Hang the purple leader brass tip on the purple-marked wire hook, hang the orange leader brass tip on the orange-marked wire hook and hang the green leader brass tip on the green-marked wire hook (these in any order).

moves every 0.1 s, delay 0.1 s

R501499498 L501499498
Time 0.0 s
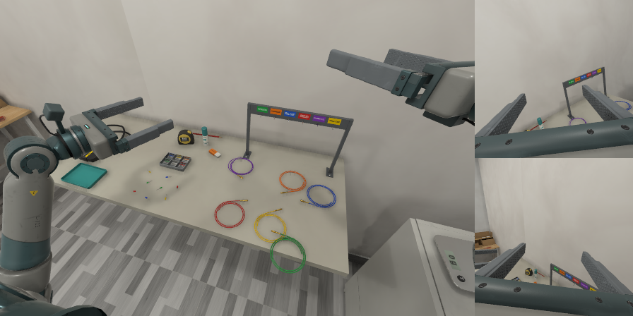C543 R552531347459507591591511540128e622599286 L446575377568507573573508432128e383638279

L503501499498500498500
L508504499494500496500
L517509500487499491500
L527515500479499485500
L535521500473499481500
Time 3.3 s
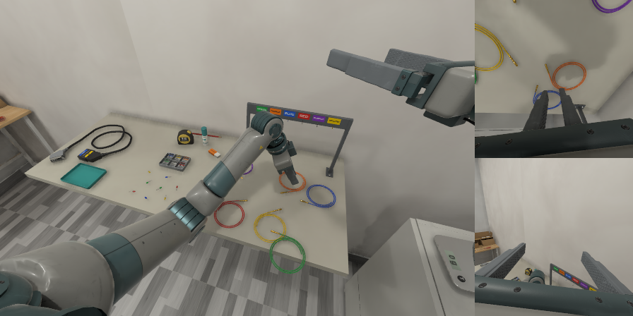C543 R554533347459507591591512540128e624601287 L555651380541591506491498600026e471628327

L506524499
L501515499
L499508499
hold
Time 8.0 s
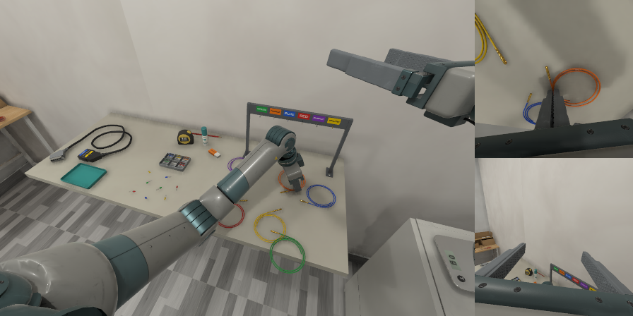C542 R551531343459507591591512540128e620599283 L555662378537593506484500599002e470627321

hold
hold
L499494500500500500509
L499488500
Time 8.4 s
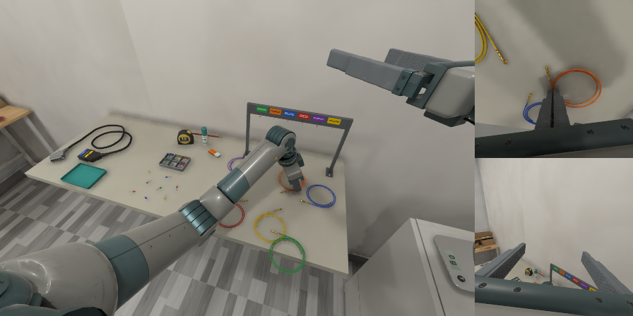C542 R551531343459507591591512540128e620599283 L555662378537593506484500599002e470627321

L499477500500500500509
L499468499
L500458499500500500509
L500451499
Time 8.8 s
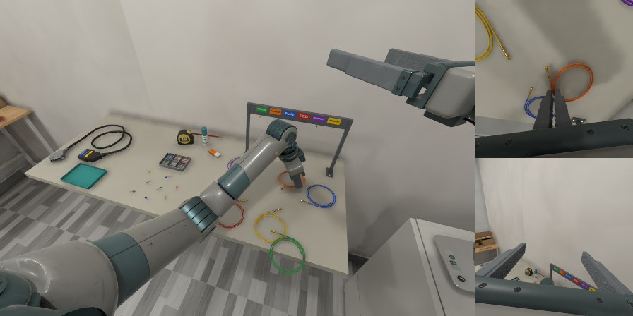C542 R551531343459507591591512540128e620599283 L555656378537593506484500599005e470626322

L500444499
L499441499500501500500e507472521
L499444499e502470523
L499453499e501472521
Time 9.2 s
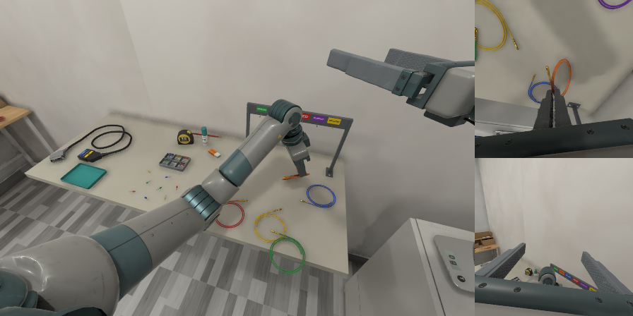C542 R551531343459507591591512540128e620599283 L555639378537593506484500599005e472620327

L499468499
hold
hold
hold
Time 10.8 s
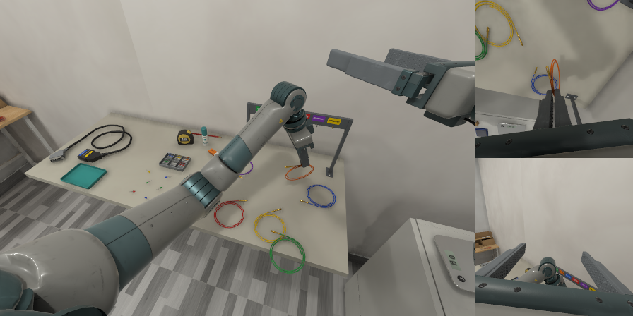C542 R551531343459507591591512540128e620599283 L555629378537593506485500599005e472613332

hold
hold
hold
hold
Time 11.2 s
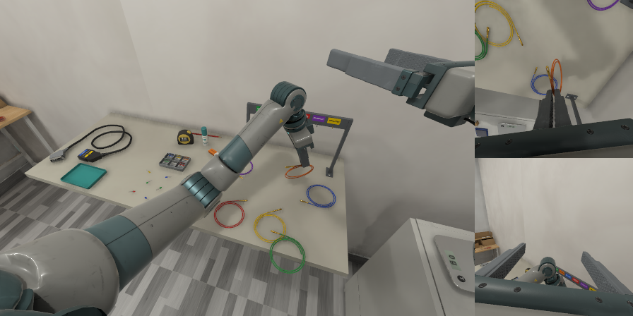C542 R551531343459507591591512540128e620599283 L555629378537593506485500599005e472613332

hold
hold
hold
hold
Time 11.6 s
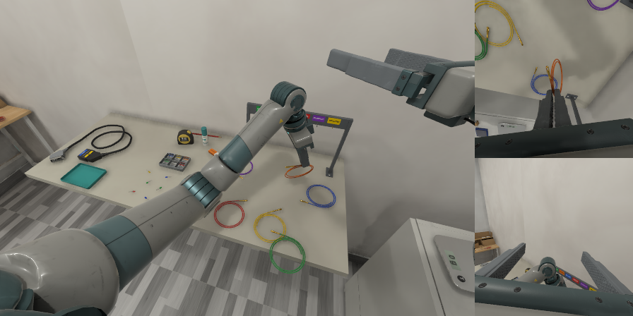C542 R551531343459507591591512540128e620599283 L555629378537593506485500599005e472613332

hold
hold
hold
hold
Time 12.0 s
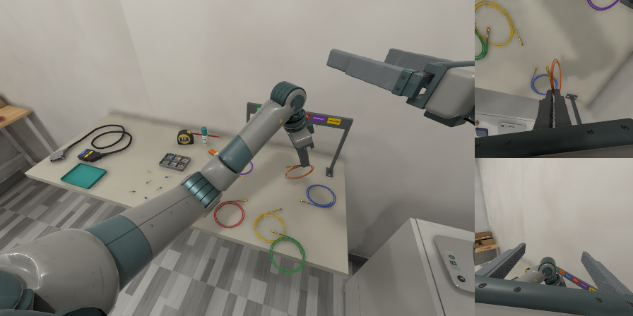C542 R551531343459507591591512540128e620599283 L555629378537593506485500599005e472613332

L497498499500503502500
L494496499500508504500e495486511
L489494500500516507500e491474520
L484492501500522510500e488463526
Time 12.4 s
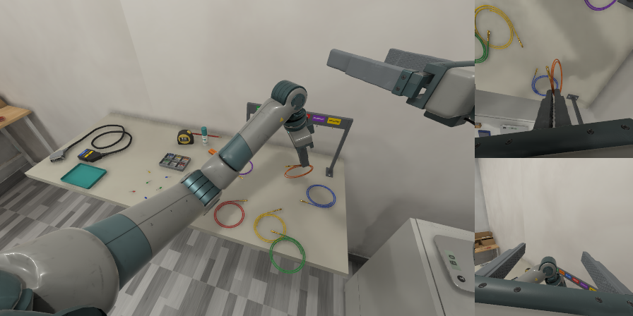C542 R551531343459507591591512540128e620599283 L554629378535594504489499599005e472612333

L481491501500527512500e487455529
L479490501501529513500e487450529
L479490502502530513500e487448527
L478490503503530513500e489448524
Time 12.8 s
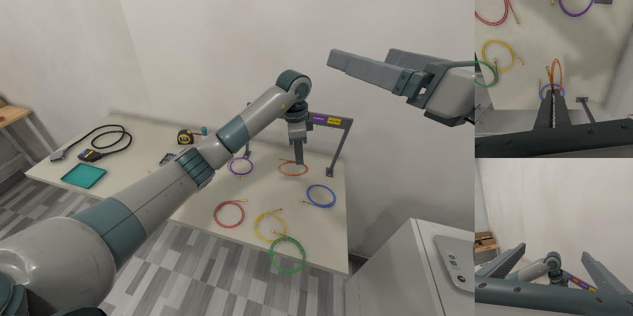C543 R554533347459507591591512540128e624601287 L552628382520598496522499597005e470598348

L478490504504530513500e490448521
L478489504505530513500e491450518
L479489505506530512500e491452515
L479489505507530511500e491451514
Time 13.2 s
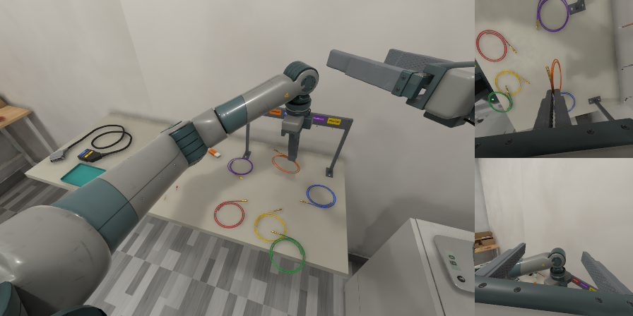C542 R551531343459507591591512540128e620599283 L543624380507600497549499587005e464584348

L480489506508530511500e490453511
L480489506509530510500e488456509
L481489507510530509500e488464507
L481489507510530508500
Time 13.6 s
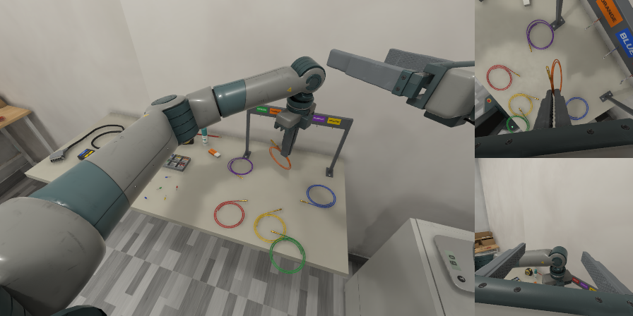C543 R554533347459507591591512540128e624601287 L541623386496600506575500566005e464571357

L482489507511530508500
L482488508512530507500
L484488508513530506500
L484488507513530504500
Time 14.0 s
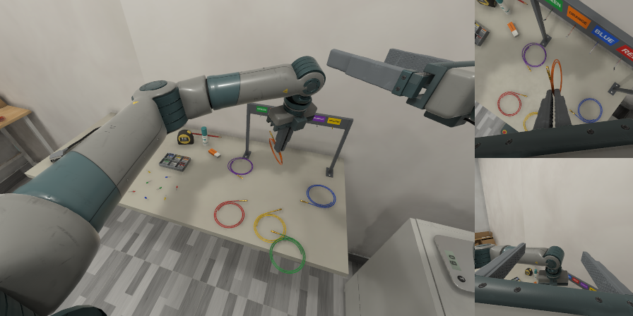C543 R554533347459507591591512540128e624601287 L536620389492598520592500539005e459564358

L485489507513530503500
L486488507513529502500
L488490509512527501500
L491492511510524501500
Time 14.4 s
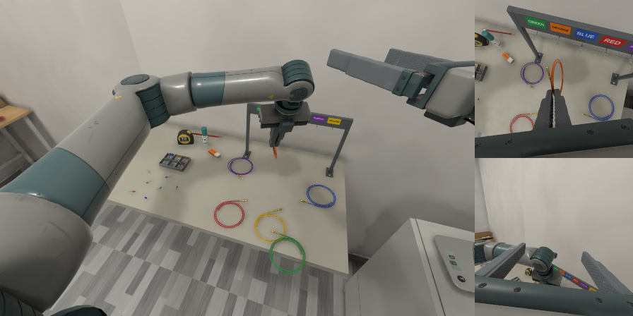C543 R554533347459507591591512540128e624601287 L531616391498593536600500507005e450561359

L496497516507517500500
L501501519505510500500
L504504518
L505504515
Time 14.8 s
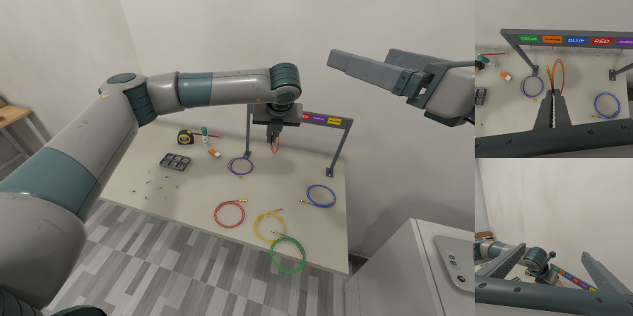C543 R554533347459507591591512540128e624601287 L531616397505590543599500489005e443560359

L503503509
hold
hold
hold
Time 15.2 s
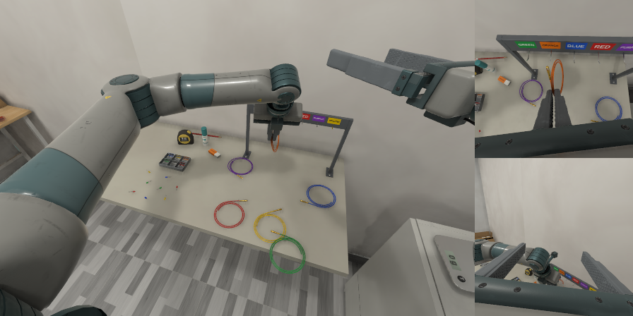C543 R554533347459507591591512540128e624601287 L531617400505590544599500488005e444561359

hold
hold
hold
hold
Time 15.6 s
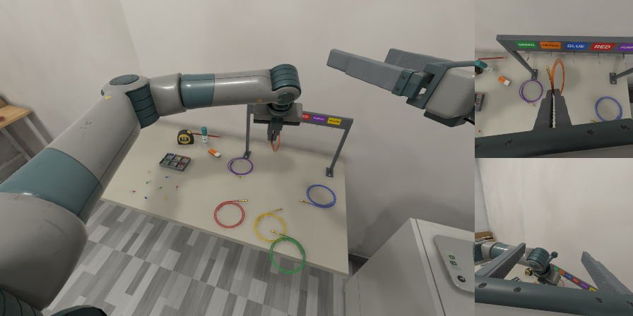C543 R554533347459507591591512540128e624601287 L531617400505590544599500488005e444561359

L500499499
hold
hold
L501500502
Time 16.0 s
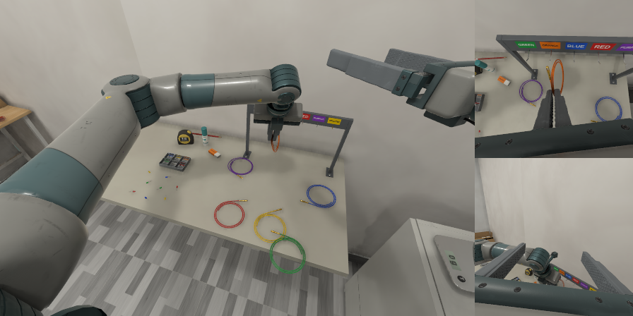C543 R554533347459507591591512540128e624601287 L531617400505590544599500489005e444561359

L503502505
L504503508
L504504509
L503504508
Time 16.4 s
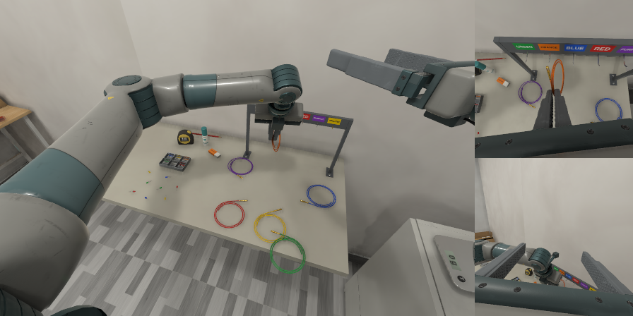C543 R554533347459507591591512540128e624601287 L533618402505590543599500489005e446561359

L502504507
L502504506
L502503505
L502503505
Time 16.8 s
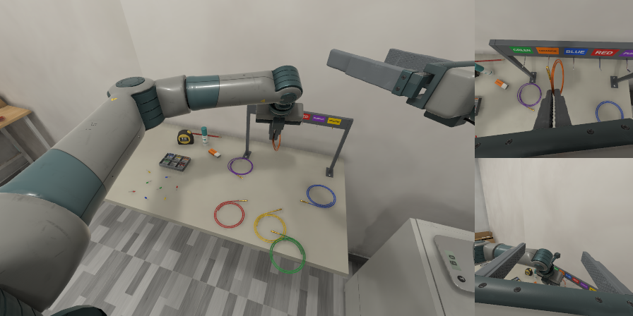C543 R554533347459507591591512540128e624601287 L533620404505590543599500488005e446562359

L501503505
L501503505
L501502505
hold
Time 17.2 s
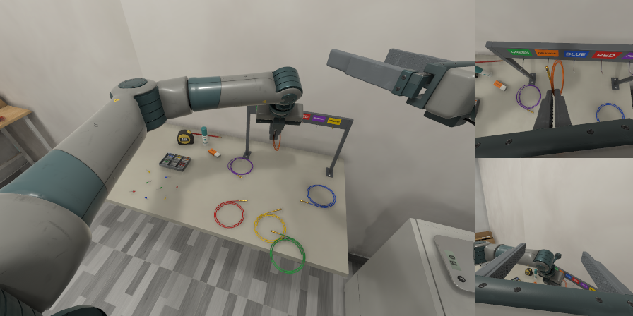C543 R554533347459507591591512540128e624601287 L534621406505590543599500489005e447563359

hold
L500499500
hold
hold
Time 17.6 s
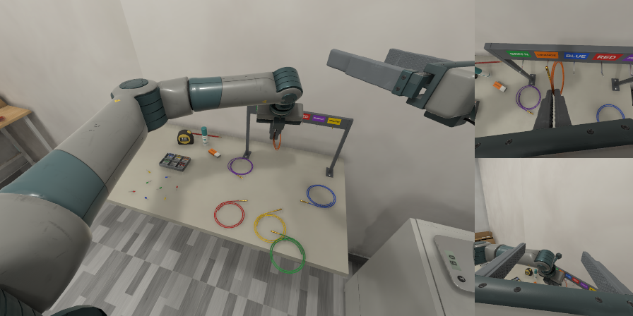C543 R554533347459507591591512540128e624601287 L534621407505590544599500488005e448563359

L500498499500501500515
hold
hold
L499499499
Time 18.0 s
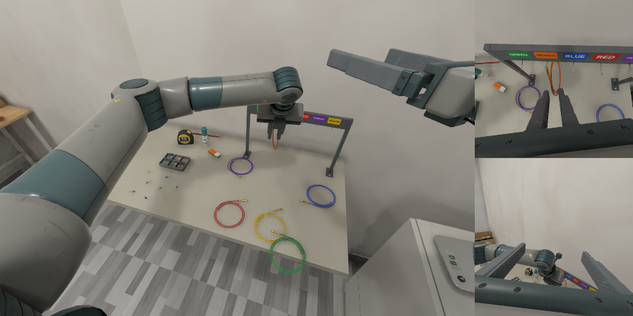C543 R554533347459507591591512540128e624601287 L535621407505590543599500488020e448563359

hold
L498497496
L497493492500500500508
L496486485
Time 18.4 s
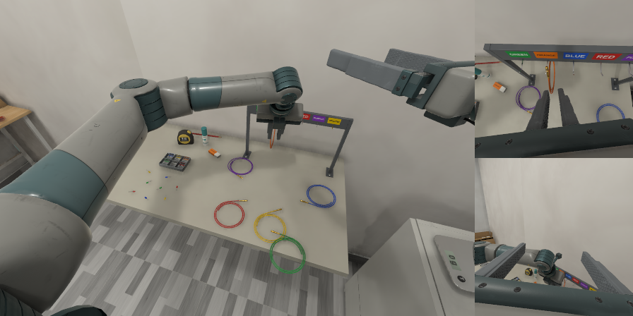C543 R554533347459507591591512540128e624601287 L534621406505590543599500488020e448563359

L495480478
L494476474
L493477474
L494483481
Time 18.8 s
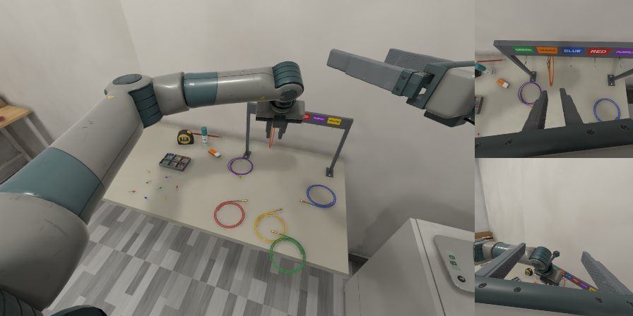C543 R554533347459507591591512540128e624601287 L533615400505590544599500487028e446561359

hold
L498495495
hold
hold
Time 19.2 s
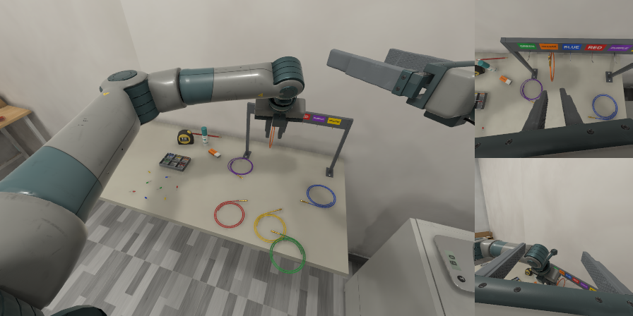C543 R554533347459507591591512540128e624601287 L532612397505590543599500488028e444558359

hold
R507496495 L497494497500504503500
R517493492 L492487496500509506500
R534488487 L486476493499517511500
R545485484 L480467491498525516494
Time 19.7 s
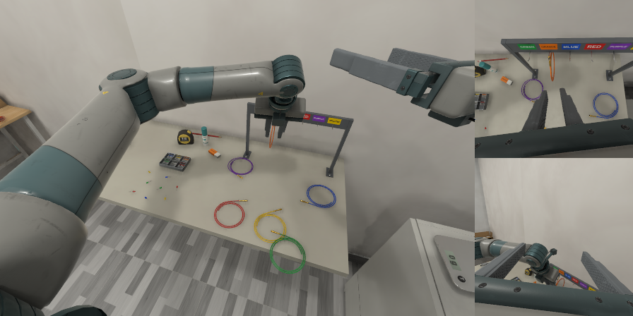C543 R557532346459507591591512540128e627600284 L531610396504590543598504482028e443556359

R545484483 L475462490497531520500
R537487485 L472461489497535522500
R523491491 L471465490496536523500
L471471492495537522500
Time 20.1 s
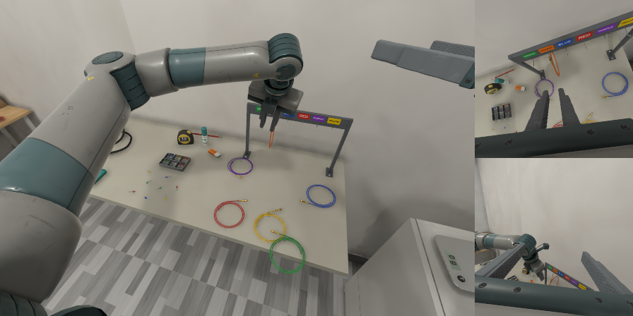C542 R567526337458507591591512541128e633596272 L520597389499591541585522452022e435543354

L471480495494537522500
L472489498494538522500
L473500500493538522500
R499499498 L474510502493538521500
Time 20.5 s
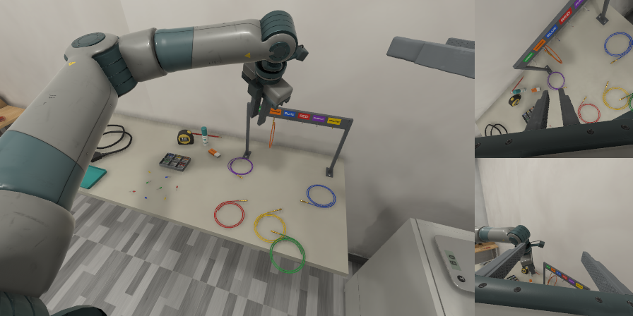C543 R572527341459507591591512540128e637598275 L516593392493592537557534425022e436541358

L475522505492538521500
L476533508491538520500e492507500
L477546511491538520500e495514501
R499499499 L478555514491537519500
